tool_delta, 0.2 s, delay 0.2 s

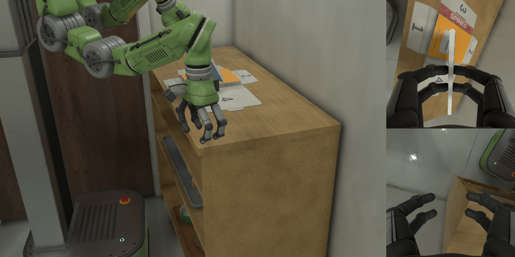R -4 470 925, 0 100 0, -54 0 84, 55, tips 18 -35 135, 18 35 135, -18 36 136, -18 -36 136. L -27 365 1420, 41 86 29, 71 -50 49, 3, tips 18 9 129, 18 -10 127, -18 -10 127, -18 9 128. Base. Camera 545, -2 44 90, 100 5 0

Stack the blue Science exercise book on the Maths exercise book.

R500500500500500500499t500499501i500500500m500500500r500500500 L514529512499493511497t500491495i500512494m500513492r500485488 B500500500
